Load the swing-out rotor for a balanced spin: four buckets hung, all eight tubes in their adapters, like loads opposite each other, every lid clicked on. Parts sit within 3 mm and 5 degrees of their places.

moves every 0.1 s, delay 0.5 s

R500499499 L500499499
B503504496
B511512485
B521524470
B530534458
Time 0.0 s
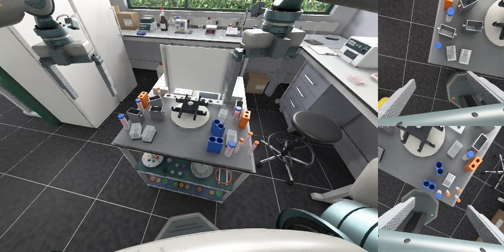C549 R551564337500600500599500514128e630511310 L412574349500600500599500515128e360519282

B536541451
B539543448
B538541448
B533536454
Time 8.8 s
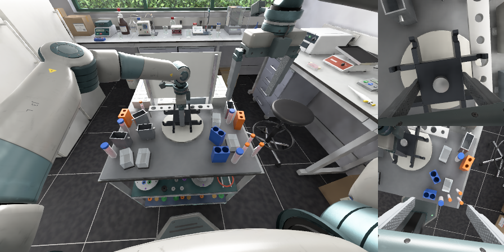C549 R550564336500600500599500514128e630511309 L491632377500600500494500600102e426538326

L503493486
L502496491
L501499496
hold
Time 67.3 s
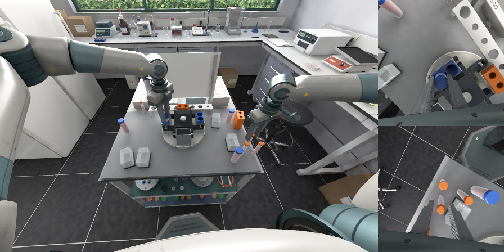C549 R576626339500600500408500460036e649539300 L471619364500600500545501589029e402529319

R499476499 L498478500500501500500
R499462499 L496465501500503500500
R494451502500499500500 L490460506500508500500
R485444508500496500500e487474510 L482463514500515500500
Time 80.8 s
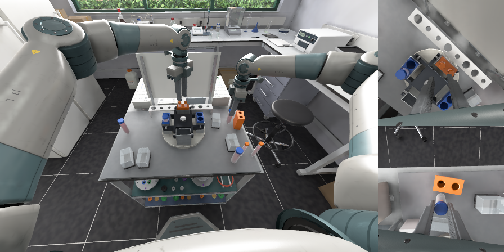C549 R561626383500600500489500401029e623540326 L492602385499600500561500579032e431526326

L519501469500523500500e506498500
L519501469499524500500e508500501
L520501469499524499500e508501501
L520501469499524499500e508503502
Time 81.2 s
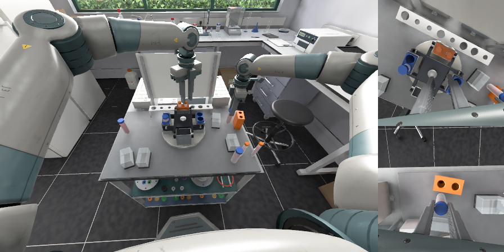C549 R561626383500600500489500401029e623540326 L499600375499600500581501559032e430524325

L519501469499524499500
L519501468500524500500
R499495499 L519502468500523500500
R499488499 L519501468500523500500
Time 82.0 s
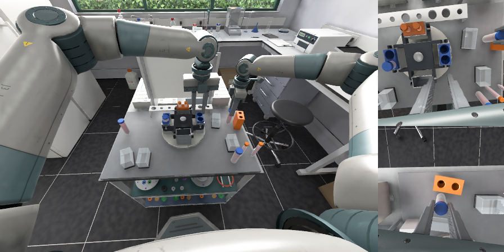C549 R561626383500600500489500401029e623541327 L513601355500600500600500506032e434523325

R471441494500496500500 L519502468499524500500
R457447491500494500500 L519502469500523500500e518501500
R446456489500494499500 L519502469500523500500
R439465488500494499500e459478518 L519501469500524500500
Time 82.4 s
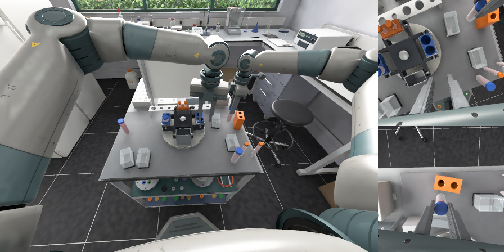C549 R561620383500600500489500401029e623538326 L520602345500600501598501478032e437523325

R436472487500494500500e456479518 L519501468500523500500
R435478487500494500500 L520501468500522499500
R439485488500494501500 L519501469500518499500
R446493489500495501500 L517501473500513500500
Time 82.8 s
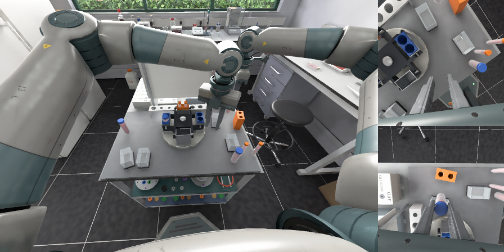C549 R553601382499600500492500400029e619528327 L527603334499600500588501452032e443524326

R457504491500496501500 L513501478500508500500
R471512493 L510501484
R483516496 L506501488
R491516497500499500500
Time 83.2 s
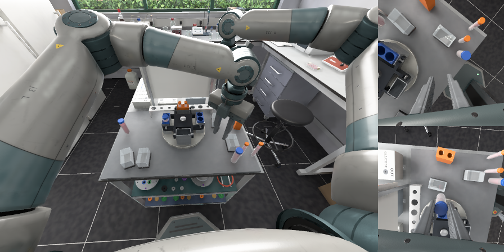C549 R533591378500600500500500400029e605521332 L534604324499600501571501430032e450524325

R496512498
hold
hold
hold
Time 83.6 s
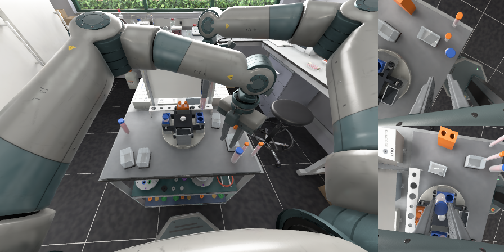C549 R517591375500600500505500400029e593520337 L539604317500600501562501422032e456525325

hold
R500503498
R500507498
R500513498
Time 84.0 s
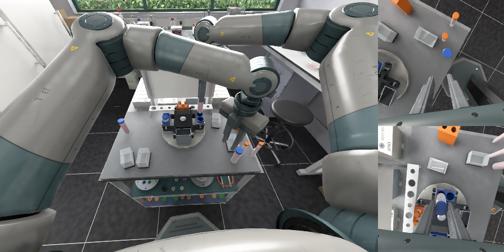C549 R515596375500600500505500400029e592522338 L540605315500600501562501422032e457525325

R500517499e498508503
R499524499
R499529499
R499534498
R499536498
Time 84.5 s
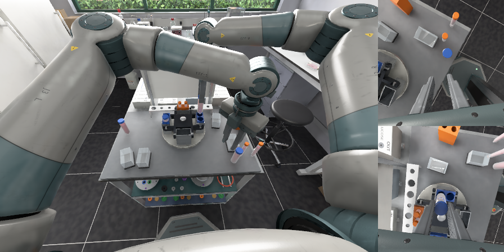C549 R515597374500600500505500400029e592523338 L540605315500600500562500422032e457525325

R499532498
R499527499
R499519499
R499513499
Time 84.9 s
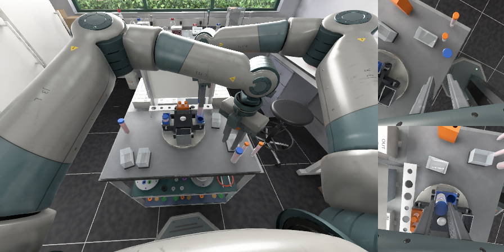C549 R516604375500600500505500400029e592526339 L540604315500600500562500422032e457525325

R499506499
hold
hold
hold
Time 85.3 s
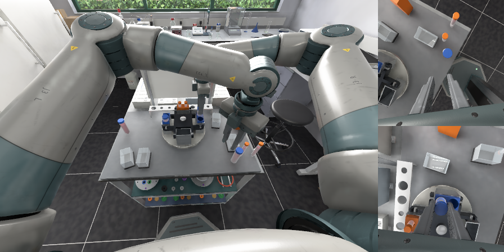C549 R515616374500600500505500400029e592532340 L540604315500600500562500422032e457525325

hold
hold
R500500499
hold
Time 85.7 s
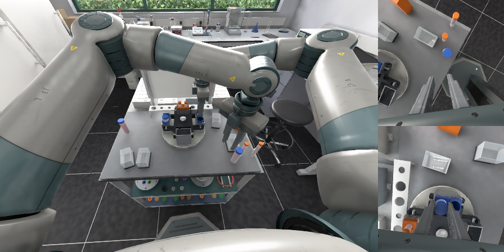C549 R515620375500600500505500400029e592534341 L540604315500600500562501422032e457525325

hold
R500500499501500500515 L499499499500500500517
hold
R499500499
hold
R499495498 L502500499500500499500
R499488498 L507501500501501498500
R501478499500499500500e499488498 L517504502504501495500
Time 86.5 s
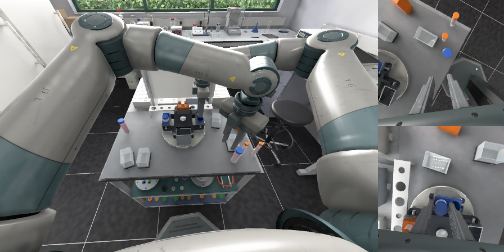C549 R516620375499600500505500400045e592535341 L540604315500600500562500422046e457525325

R503466499500496500500 L528507504507500491500
R510462500500491500500 L534510506509500488500
R518466500500484500500 L534513506510500487500
R527476500500479499500 L527515505509500488500
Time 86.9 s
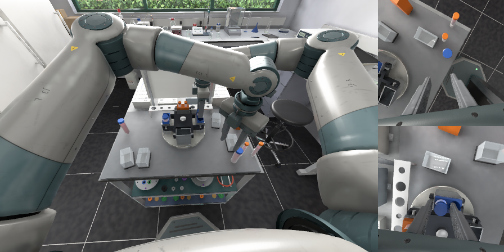C549 R516620375500600501505501400044e592535341 L540604315500600500562500422049e457525325

R532486501500477499500 L519516503508500490500
R535494502500476499500 L511514501505500492500
R536499502500476500500 L505512500
R536503501500476500500 L501509500
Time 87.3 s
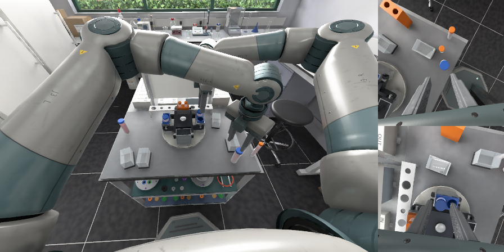C549 R518609375499600501512501401044e594529339 L549608317510599508562500421049e460527325

R536505501500476500500
R535507501500476499500e525508488
R535508501500476499500
R535508501500476499500
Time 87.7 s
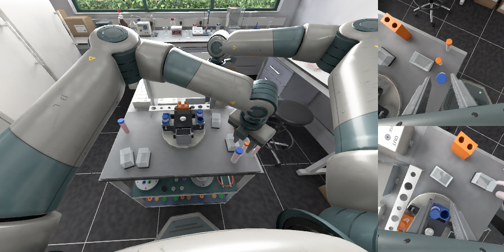C549 R527605376500600501534501406044e602528336 L556612319520597516562500421049e461530325

R535508501500476499500
R535508501500476500500
R535509501500475500500
R535509502500476500500
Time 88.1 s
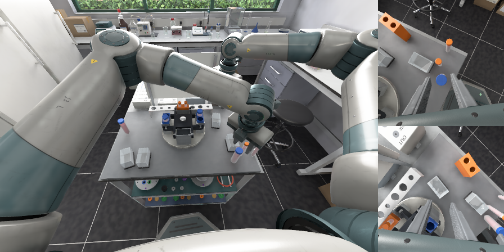C549 R541607377499600501562501422044e612532331 L556615319522596516562499421049e461532326

R535510501500476499500
R534512501500476499500
R534514501500476499500e517509487
R530515501500480500500
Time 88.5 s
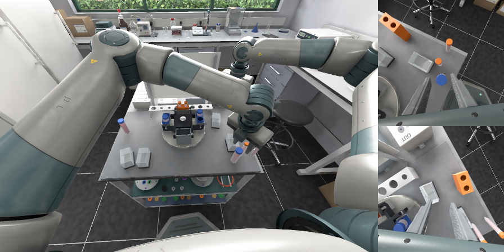C549 R553610378499600500582501443044e620535327 L556615319522596516562499421049e461532326

R525515501500485500500
R517514500500491500500
R509514500
R503511499
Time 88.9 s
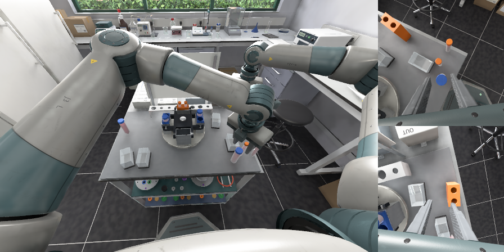C549 R565614379499600500595501469044e628539322 L556615319522596516562499421049e461532326

hold
hold
hold
hold
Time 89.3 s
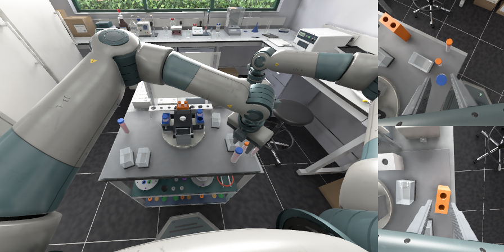C549 R573619379499600500599501485044e632541319 L556615319522596516562500421049e460532326

hold
hold
R499498499
hold
hold
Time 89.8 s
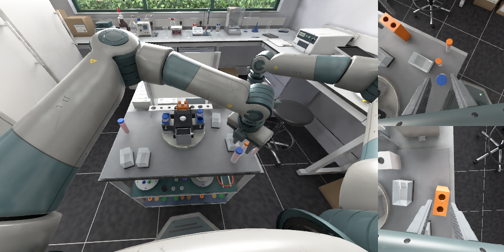C549 R574622379499600500599501486044e633543318 L556615319522596516562499421049e460532326

L499505498501500500500
L499512498
L499521498
L498526499501500499500e503513502
L499524499e503513502
L499518499
L499509498
hold
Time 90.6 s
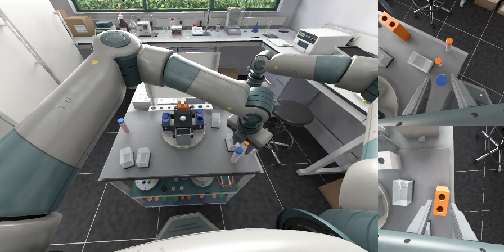C549 R574622379499600500599501486044e633543318 L556617319521596517562500421049e461532326

L499500499
hold
hold
hold
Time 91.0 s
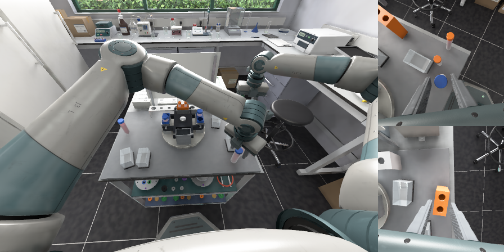C549 R574622379499600500599501486044e633543318 L556625319522596518562500421049e462537327

hold
hold
L500499499
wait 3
L499499499500500500460
L499499499500500500460
L499499499500500500462
hold
L499497499
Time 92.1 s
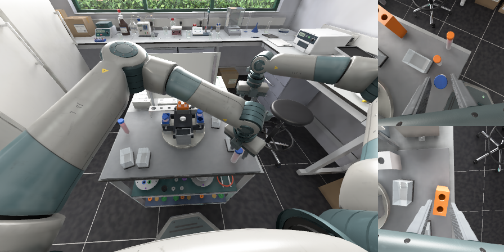C549 R574622379499600500599501486044e633543318 L556626319522596518562500421049e462538327

L499492499
L499484499
L498471500500499500500
L496459502500497500500
L490452509500492500500
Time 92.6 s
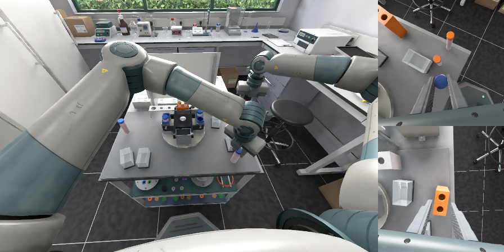C549 R574622379499600500599501486044e633543318 L556626319522596517562500421029e462538327

L484451517500485500500
L476456527500480501500
L471462533500477500500
L467469538500477500500
